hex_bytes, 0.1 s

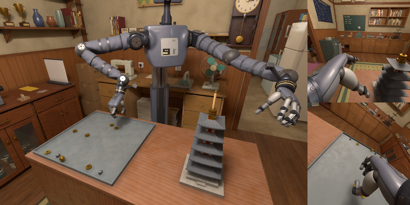R -212 463 800, 9 99 -5, -49 0 -87, 22, tips 16 21 106, 16 73 108, 6 44 74, -10 41 66, -21 39 59. L 420 286 490, -67 71 -21, -1 28 96, 96, tips 15 12 123, 21 -106 124, 4 -106 125, -13 -107 122, -28 -104 102. Base. Camera 580, -1 42 91, 100 1 0

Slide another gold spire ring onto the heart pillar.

74A7F28DB7F97E782EC5B800800800800800800800800800800800800800800800800800800800800800000800800800800800800800800800800800800800800800800800800
